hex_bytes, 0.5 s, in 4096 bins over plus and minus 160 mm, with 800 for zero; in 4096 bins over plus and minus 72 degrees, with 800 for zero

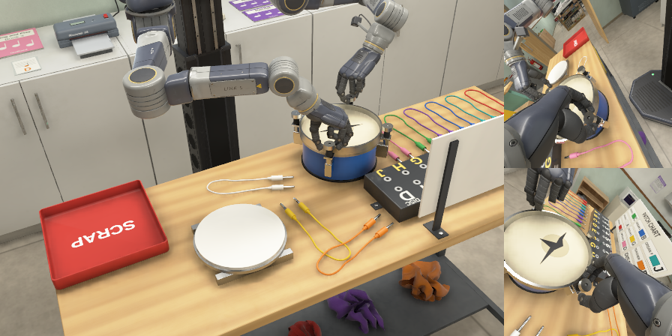R 146 732 1054, -1 100 -1, 98 1 18, 30, tips 15 25 124, 24 70 125, 6 70 126, -10 42 57, -22 40 53. L 234 732 1285, 0 100 0, 83 0 55, 19, tips 15 -30 124, 24 -63 125, 6 -65 125, -9 -40 61, -21 -40 55. Base. Camera 866, -4 60 80, 100 6 0

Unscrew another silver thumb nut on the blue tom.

80F8097FF7F87FCCA0B0C8008008008008008008018097F28027EF8487FA7FE81E8028018017FE7FD35FF4C8008008008008008008008008007FC7FB7D97F77FC7E6800800800
